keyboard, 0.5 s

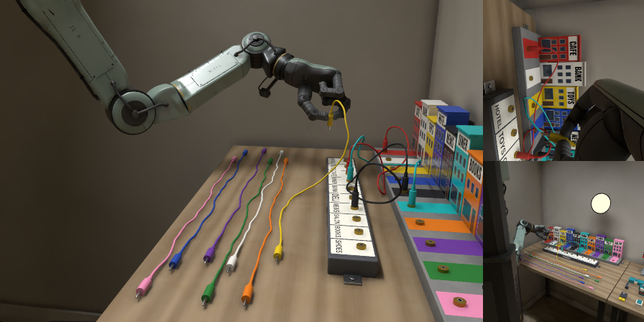R 207 194 1008, 22 64 -74, 98 -13 17, 0, tips 23 42 128, 25 65 131, 8 54 76, -13 51 68. Base. Camera 330, 0 28 96, 100 1 0

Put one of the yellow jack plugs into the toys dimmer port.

> d35 f53 s29 k16 q3 l1
